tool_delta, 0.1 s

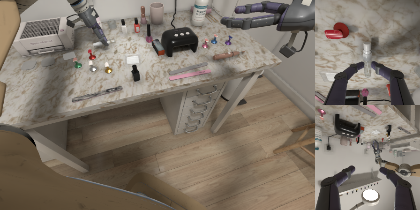R 184 160 379, -74 28 62, -64 -1 -77, 60, tips 0 -39 146, 0 38 147. L -238 376 627, 27 96 12, -35 -1 94, 12, tips 0 15 145, 0 -14 146. Camera 409, 0 81 58, 100 0 0

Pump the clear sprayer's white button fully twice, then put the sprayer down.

R499500498500500500501t500500500i500500500 L503500513499500500488t500475487i500535478
